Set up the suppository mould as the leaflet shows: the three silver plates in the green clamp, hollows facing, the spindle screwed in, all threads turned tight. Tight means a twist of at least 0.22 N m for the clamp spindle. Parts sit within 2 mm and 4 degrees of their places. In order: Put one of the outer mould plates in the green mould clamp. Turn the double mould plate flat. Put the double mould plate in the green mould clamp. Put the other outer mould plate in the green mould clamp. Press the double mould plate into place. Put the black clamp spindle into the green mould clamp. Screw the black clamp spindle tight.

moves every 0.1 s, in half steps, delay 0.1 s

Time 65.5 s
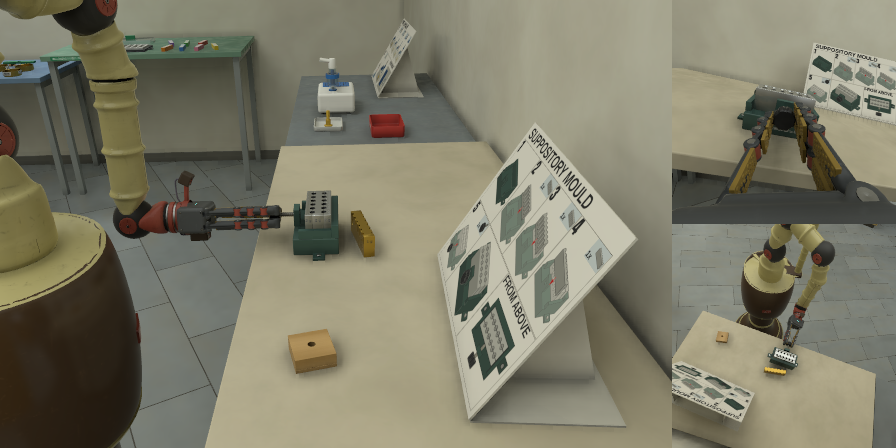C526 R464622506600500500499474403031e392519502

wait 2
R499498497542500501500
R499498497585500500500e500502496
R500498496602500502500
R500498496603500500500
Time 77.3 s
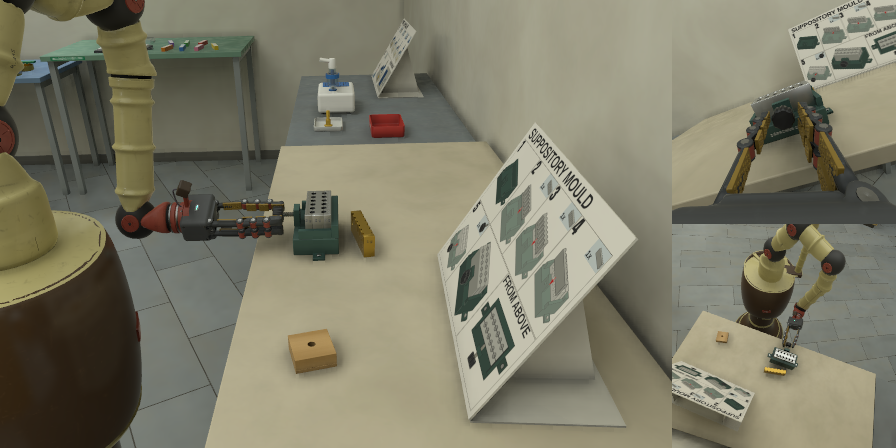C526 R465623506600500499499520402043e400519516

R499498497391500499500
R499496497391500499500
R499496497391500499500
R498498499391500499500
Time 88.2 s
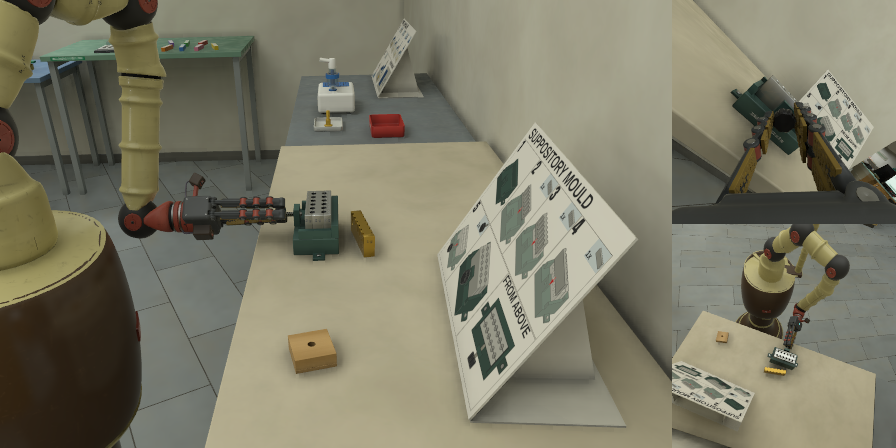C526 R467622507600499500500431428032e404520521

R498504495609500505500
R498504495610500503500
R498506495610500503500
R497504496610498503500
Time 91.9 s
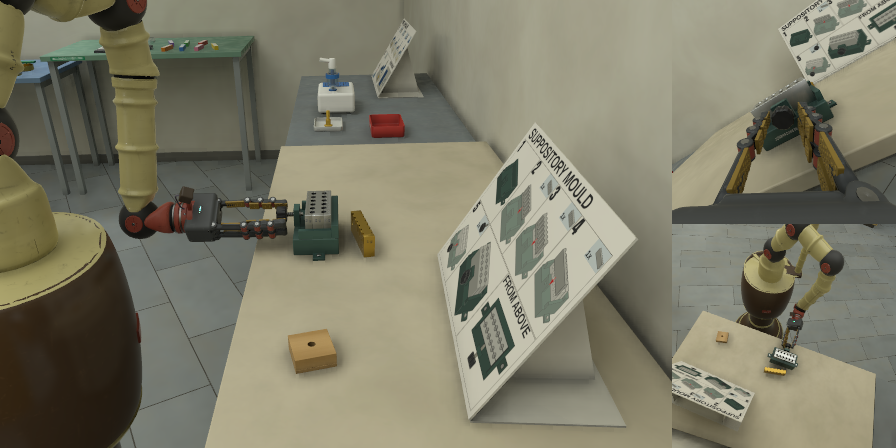C526 R467623506600500500500538408043e401519515

R499498497392500497500
R499498497392500497500
R497498496391500499500
R499496497391500499500
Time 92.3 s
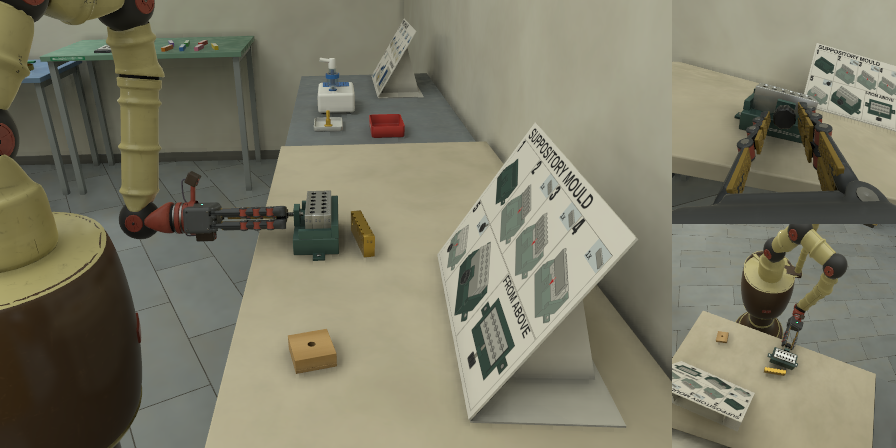C526 R467623506600500500500451413043e404520520

R499496497391500499500
R499498497391500499500
R499498497391500499500
R497496496391500499500
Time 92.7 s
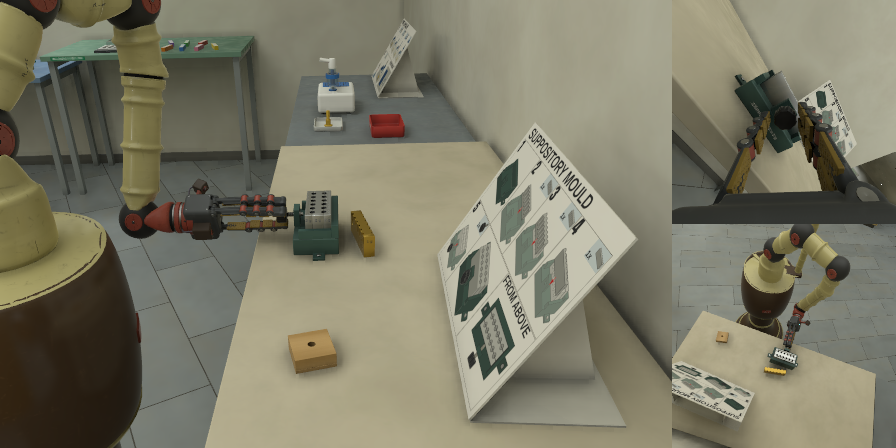C526 R467623506600501500500406466043e405520523

R499496497392500497500
R499496497392500497500
R499498497391500499500
R497498496391500499500
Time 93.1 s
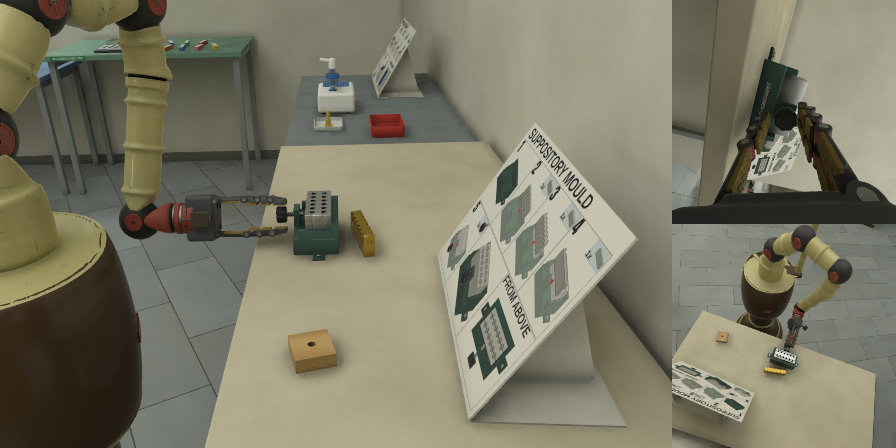C526 R467623506600500500500415553043e407522527

R497498496391500499500
R499496497395500499477
R499496497416500498500
R499498497443500498500
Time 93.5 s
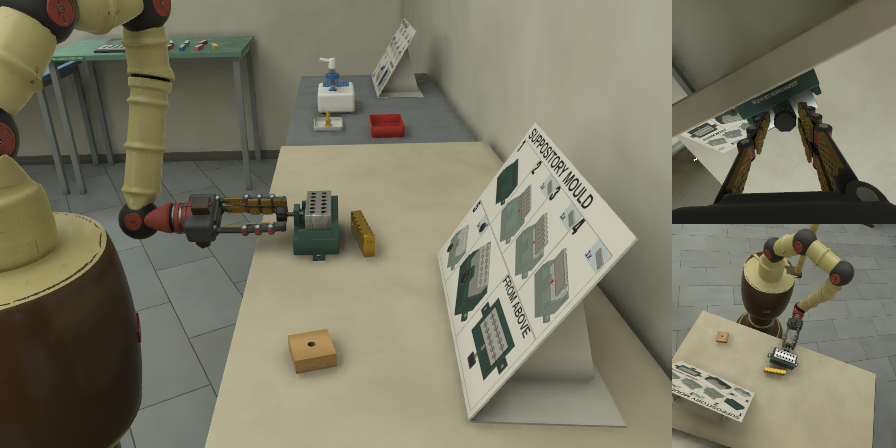C526 R467623506600500500500477597043e408522530

R499496497471500499500
hold
R499496497498502499500
hold
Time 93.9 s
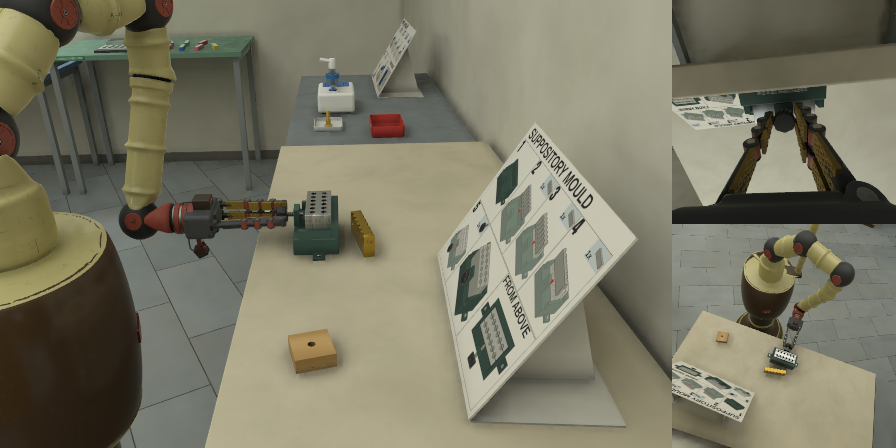C526 R467623506600500500500496600032e408522530

hold
hold
R499496497547500501500
R499496497591500501500
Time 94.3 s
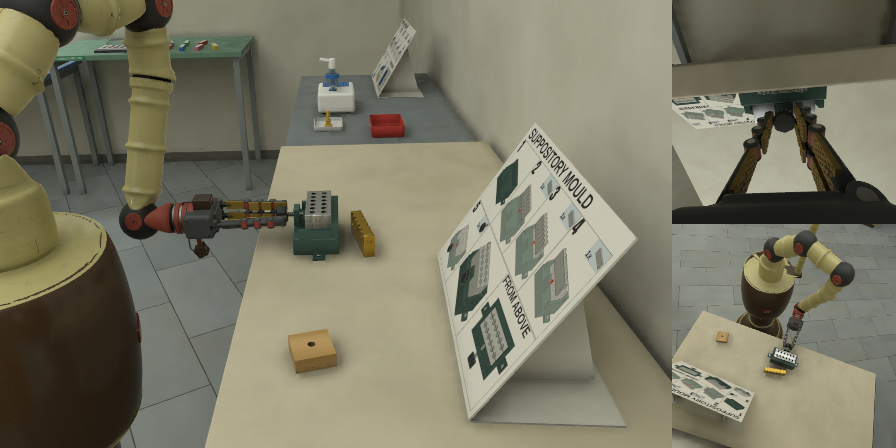C526 R467623506600500500500493600031e408523530

R499496497609500501500
R498496495610500499500
R498496495610500499500
R499498493609500501500
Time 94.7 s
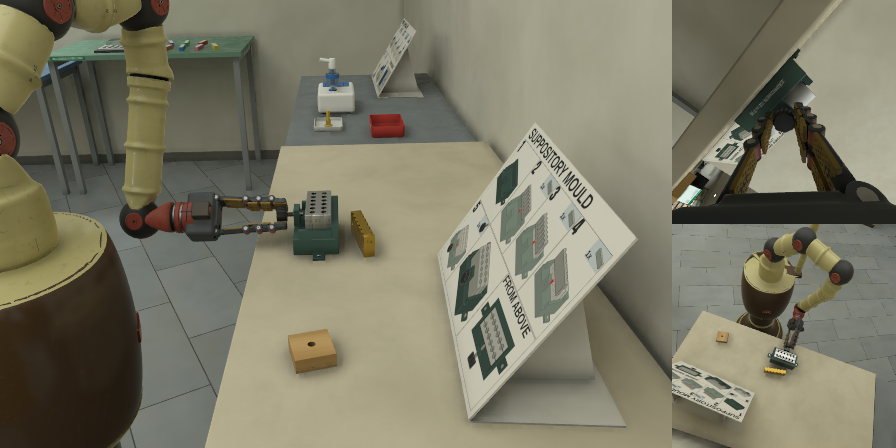C526 R467623507600500500500424565031e407521528

R499498493609500501500
R498498490610500499500
R498500490612500500500
R498502490611502502500
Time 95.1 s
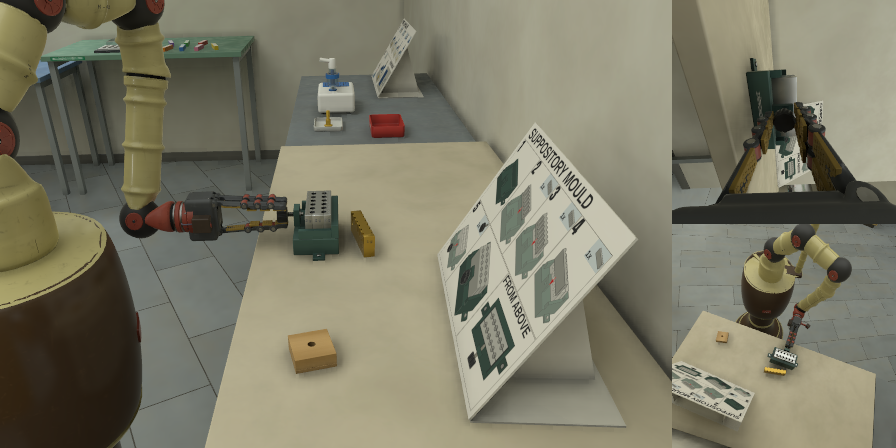C526 R467622507600500501500401490032e406520525

R500502491608502503500
R500504491608502503500
R499504493610502503500
R499504493610500503500
